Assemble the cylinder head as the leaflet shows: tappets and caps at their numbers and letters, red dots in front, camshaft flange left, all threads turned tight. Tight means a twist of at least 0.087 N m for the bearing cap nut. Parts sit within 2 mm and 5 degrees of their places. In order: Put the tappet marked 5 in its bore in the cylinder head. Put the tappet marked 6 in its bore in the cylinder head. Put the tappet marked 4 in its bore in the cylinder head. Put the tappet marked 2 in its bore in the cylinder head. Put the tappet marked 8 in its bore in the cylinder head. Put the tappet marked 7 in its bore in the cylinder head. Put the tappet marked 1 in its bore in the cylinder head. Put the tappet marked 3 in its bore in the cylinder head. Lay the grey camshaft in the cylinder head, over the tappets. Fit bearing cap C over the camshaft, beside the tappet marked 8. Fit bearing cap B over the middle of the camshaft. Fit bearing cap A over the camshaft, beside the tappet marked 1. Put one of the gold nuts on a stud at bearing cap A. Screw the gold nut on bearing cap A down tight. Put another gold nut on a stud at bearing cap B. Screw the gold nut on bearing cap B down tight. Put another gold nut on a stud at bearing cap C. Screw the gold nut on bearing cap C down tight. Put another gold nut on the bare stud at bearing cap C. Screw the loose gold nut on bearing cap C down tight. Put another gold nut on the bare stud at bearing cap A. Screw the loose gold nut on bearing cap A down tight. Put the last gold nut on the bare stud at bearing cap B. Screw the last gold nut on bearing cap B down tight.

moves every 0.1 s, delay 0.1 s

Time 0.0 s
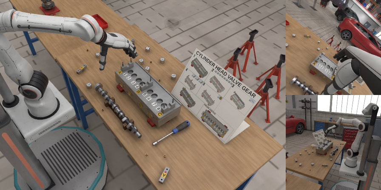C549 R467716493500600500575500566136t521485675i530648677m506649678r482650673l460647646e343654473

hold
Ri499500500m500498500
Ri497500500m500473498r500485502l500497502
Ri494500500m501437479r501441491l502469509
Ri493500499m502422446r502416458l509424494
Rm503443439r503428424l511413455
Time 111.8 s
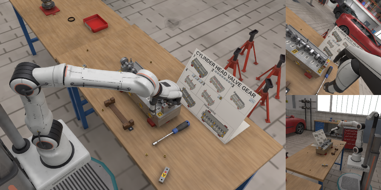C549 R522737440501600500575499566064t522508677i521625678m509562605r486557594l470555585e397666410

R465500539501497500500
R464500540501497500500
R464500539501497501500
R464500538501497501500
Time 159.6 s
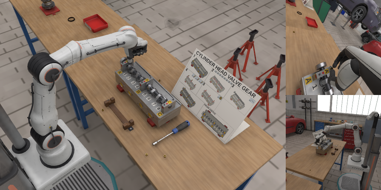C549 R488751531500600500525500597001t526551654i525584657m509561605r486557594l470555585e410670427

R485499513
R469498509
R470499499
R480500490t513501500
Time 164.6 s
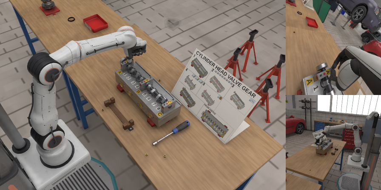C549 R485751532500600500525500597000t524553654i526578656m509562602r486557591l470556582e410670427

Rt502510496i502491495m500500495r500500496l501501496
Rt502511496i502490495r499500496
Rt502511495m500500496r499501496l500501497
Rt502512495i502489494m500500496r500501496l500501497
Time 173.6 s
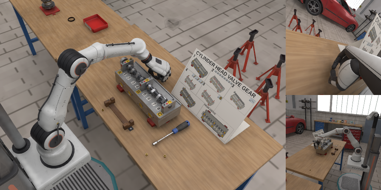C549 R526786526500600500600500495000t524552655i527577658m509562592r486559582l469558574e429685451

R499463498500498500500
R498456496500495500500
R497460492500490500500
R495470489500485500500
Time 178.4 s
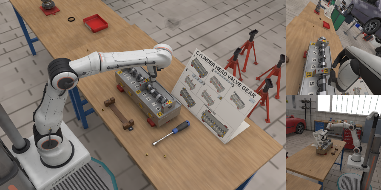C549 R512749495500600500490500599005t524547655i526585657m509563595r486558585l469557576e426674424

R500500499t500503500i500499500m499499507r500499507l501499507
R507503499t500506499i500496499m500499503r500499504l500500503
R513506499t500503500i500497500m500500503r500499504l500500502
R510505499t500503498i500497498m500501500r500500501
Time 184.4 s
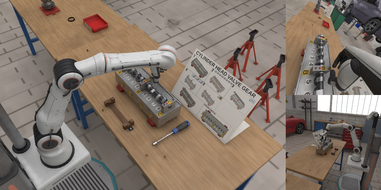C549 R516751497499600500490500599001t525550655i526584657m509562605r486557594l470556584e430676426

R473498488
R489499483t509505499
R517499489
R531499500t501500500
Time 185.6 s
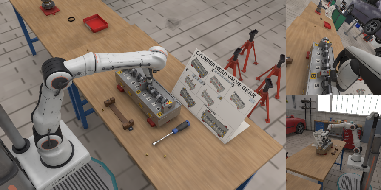C549 R507751493500600500490500599002t524549655i525584657m509562605r486557594l470556584e421672422

R524501505
R508502505t499500500
R499499504
hold
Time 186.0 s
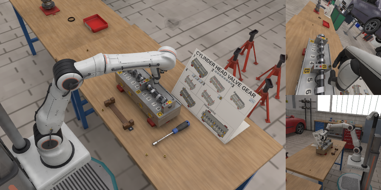C549 R516751494499600500490500599001t524550655i525584657m509562605r486557594l470556584e430676425

R499499500
hold
hold
hold
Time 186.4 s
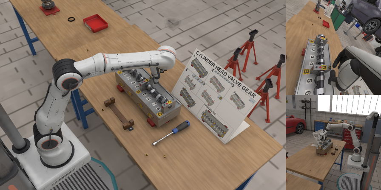C549 R516751495500600500490500599001t524550655i525584657m509562605r486557594l470556584e429676425

R498499506
R495499511
R481499507
R468499498
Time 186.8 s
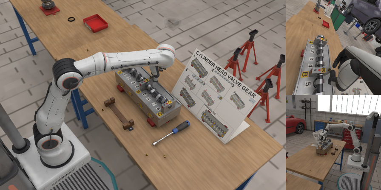C549 R515751498500600500490500599002t524550655i525584657m509562605r486557594l470556584e429676426

R473498490
R487500487t510504499
R516500493t504503499
R531500501t501501500
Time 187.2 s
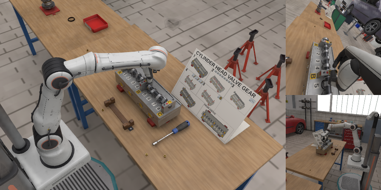C549 R508751494500600500490500599002t523550655i525584657m509562605r486557594l470556584e422672422

R523500508t501500500
R504500512
R480499507
R467499498
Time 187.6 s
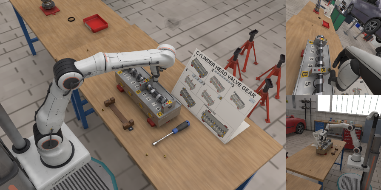C549 R515751498499600500490500599001t524550655i525584657m509562605r486557594l470556584e430676426

R473498490
R486499486t514500501
R512500492t509503499
R530500501t502501500
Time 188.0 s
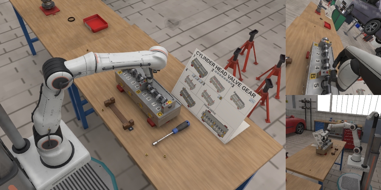C549 R508751494500600500490500599002t524549655i525584657m509562605r486557594l470556584e422672422

R523501509t499500500
R504500512
R480499507
R467498498
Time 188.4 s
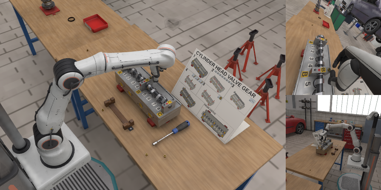C549 R515751498499600500490500599002t524550655i525584657m509562605r486557594l470556584e430676426

R473498490
R487499487t514503500
R515500493t505503499
R531500501t501501499
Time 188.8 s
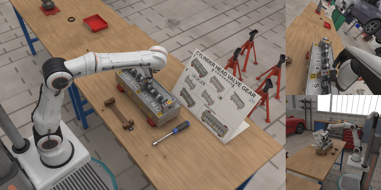C549 R508751494500600500490500599002t525550655i525584657m509562605r486557594l470556584e422672422

R522501508
R503500512t499500500
R480499507
R467498498
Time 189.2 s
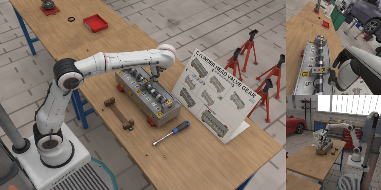C549 R515751498499600500490500599001t524550654i525584657m509562605r486557594l470556584e430676426

R472499490
R486500487t510502500
R514500493t505503499
R531500500t501500500
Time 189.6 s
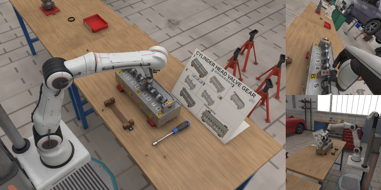C549 R508751494500600500490500599002t523550655i525584657m509562605r486557594l470556584e422672422

R524501502t501500500
hold
hold
hold
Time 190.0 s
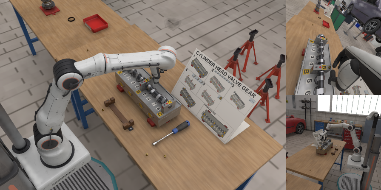C549 R516751495499600500490500599001t524550655i525584657m509562605r486557594l470556584e430676425

R499499506
R495499512
R480499507
R467499498
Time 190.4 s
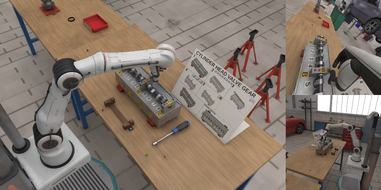C549 R515751498500600500490500599002t523550655i525584657m509562605r486557594l470556584e430676426

R472499490
R487500486t515500501
R510500491t515503499
R530499500t503501500
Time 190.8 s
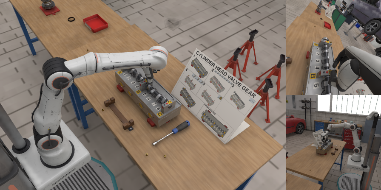C549 R508751494500600500489500599002t524549655i525584657m509562605r486557594l470556584e422672422

R523501509t499500500
R504501513
R480499507
R467498497
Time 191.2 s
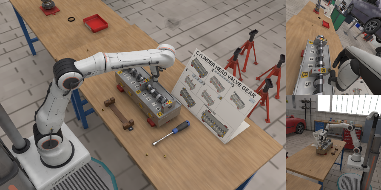C549 R514751498499600500490500599002t523550655i525584657m509562605r486557594l470556584e430676426

R473498490t506500500
R486500487t511503499
R515500492t505503499
R531500500t501501500
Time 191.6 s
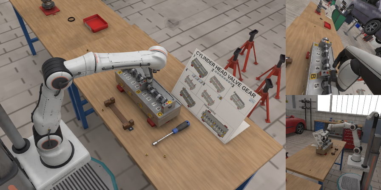C549 R508751494500600500490500599002t523550654i525584657m509562605r486557594l470556584e422672422

R523501509
R504501513
R481498507
R467498498
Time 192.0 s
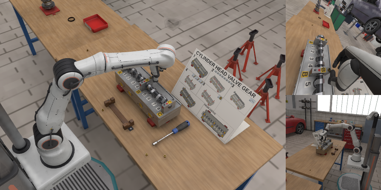C549 R515751498499600500490500599001t524550655i525584657m509562605r486557594l470556584e430676426

R472498490
R486499486
R510500492t512503499
R529500499t502501500
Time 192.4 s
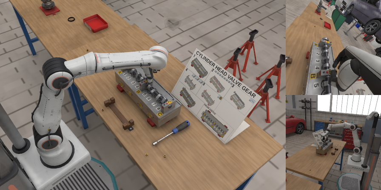C549 R508751494500600500490500599002t524550655i525584657m509562605r486557594l470556584e422672422

R519502502
R499502501t499500500
R490500500t499500500
R491499499
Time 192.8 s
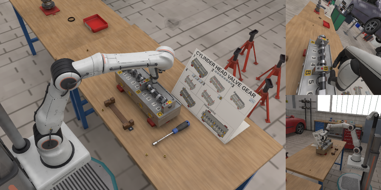C549 R513751495499600500490500599001t525550655i526584657m509562605r486557594l470556584e428675424

R496500500
hold
R499499499
Rt500503500i500497500
Rt500505500i501495500
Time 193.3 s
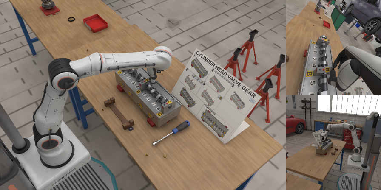C549 R512752495500600500490500599001t525550655i526583657m509562605r486557594l470556584e426674424

hold
Rt500499499i500499500
Rt500505497i500496498m500500498r500500498l501500499
Rt501511494i501490494m500499495r500500496l501500496
Rt502516492i503486492r500500496
Rm500500495r500500496l501501496
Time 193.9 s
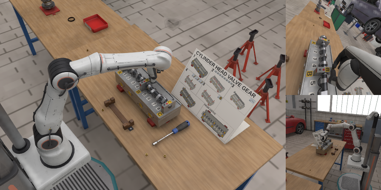C549 R512752495500600500490500599000t524553654i526579656m509562603r486557592l470556583e426674424

Rm500500495r500500496l501501496
Ri502486492r500501496
Rm500500496r500501496l500501497
R499499500500501500500m500500496r500501496l500501497
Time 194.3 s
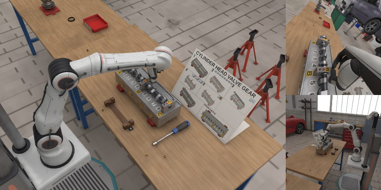C549 R512752495500600500490500599000t524554654i527579656m509561597r486557587l470557578e426674424

R499500500500508500500
R499500499500515500500m500500496r500501496l500501497
R499500499500518499500
R499501499500519499500m500501497r499502498l500501498
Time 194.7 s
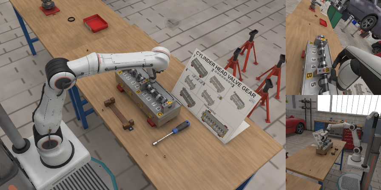C549 R512752495499600500501500600000t523554654i527579656m509561593r486558583l470558575e423673423

R499501499500518499500
R499501499500518499500t505515493m500502498r499502499
R499501499500518499500
R499501499500518499500
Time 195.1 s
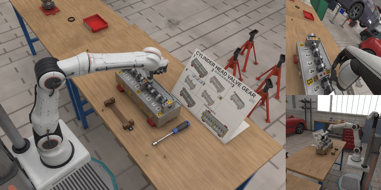C549 R512752494499600500529500596000t522554654i527579656m509563590r486559580l469559573e415670420

R498501499500518499500
R498501499500519500500
R498501499499518500500
R497501500499518499500
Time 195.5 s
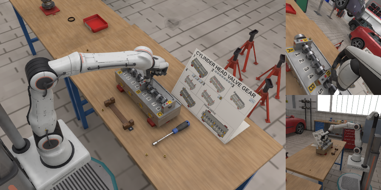C549 R512752494499600501554500584000t522554654i527578655m509564589r486560580l469559573e408668418

R497501500500518499500
R497501500500518499500
R497501500499518500500
R497501500499518500500t508515493i502487493r500501499l500500499
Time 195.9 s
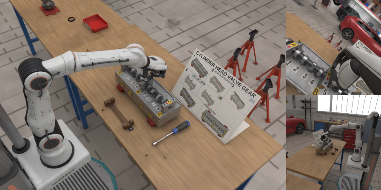C549 R512751494500600501575500566000t521554654i527578655m509564589r486560580l469559573e403667417

R497501500499518499500
R497501500499518499500
R497502500499518500500
R498502500499517500500
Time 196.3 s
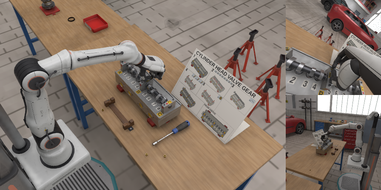C549 R512751494500600501591500542000t522554654i527579656m509564589r486561579l469559572e401667416

R498502501499510500500
hold
hold
R498501501t506511495i501490495
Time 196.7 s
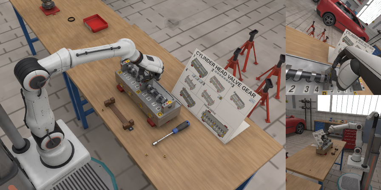C549 R512751493500600501596500528000t522554654i527579656m509564589r486561579l469559572e401667417

Rt502504498i500496498
Rt500499500i500501500
R499500500t500498500
R499499500t500497500i500502500
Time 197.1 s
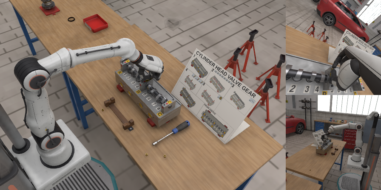C549 R511751494500600500596500528000t522554654i526580656m509564589r486561579l469559572e401667417

R499496499t500497500i500502500
R500488497t501495500i500506500m500499503r500499502l500499502
R501481492500498500500i499505500m500499508r500496505
R504482479500494500500t502497500m500497510r500497508l501497507
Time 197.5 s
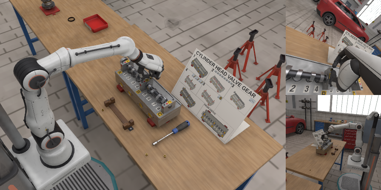C549 R511748493500600500596500528003t522549654i526584656m509563590r486560580l468559573e401667417

R506488465500491500500m500498510r500499506l501499504
R508494456501489500500m500500508r500500504l502498508
R508497453501487500500t501499501r500500503
R508499454500487500500m500501503r500500503l501499506
